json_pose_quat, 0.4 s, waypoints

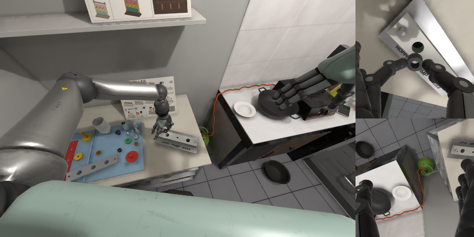R 407 -339 1362, 0 0 -100, 0 100 0, 126, tips 0 -75 145, 23 74 147, 0 74 147, -23 74 147. L 523 131 942, 0 0 -100, 57 -82 0, 20, tips 0 20 144, 23 -82 143, 0 -18 146, -23 -85 143. Base. Camera 127 11 1609, 60 6 -80, 10 -99 0
{"right": {"position": [0.407, -0.339, 1.362], "rotation": [0.000, 0.000, 1.000, -0.001], "gripper": 0.126, "thumb": [0.000, -0.075, 0.145], "index": [0.023, 0.074, 0.147], "middle": [0.000, 0.074, 0.147], "ring": [-0.023, 0.074, 0.147]}, "left": {"position": [0.523, 0.131, 0.942], "rotation": [0.002, 0.954, 0.300, 0.000], "gripper": 0.020, "thumb": [0.000, 0.020, 0.144], "index": [0.023, -0.082, 0.143], "middle": [0.000, -0.018, 0.146], "ring": [-0.023, -0.085, 0.143]}, "base": [0.000, 0.000, 0.000]}

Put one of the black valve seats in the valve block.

{"right": {"position": [0.410, -0.344, 1.360], "rotation": [-0.001, 0.000, 1.000, 0.000]}, "left": {"position": [0.525, 0.127, 0.941], "rotation": [0.000, 0.954, 0.300, 0.000], "gripper": 0.006, "thumb": [0.000, 0.015, 0.143], "index": [0.023, -0.082, 0.144], "middle": [0.000, -0.009, 0.143], "ring": [-0.023, -0.088, 0.141]}, "base": [0.000, -0.001, -0.001]}
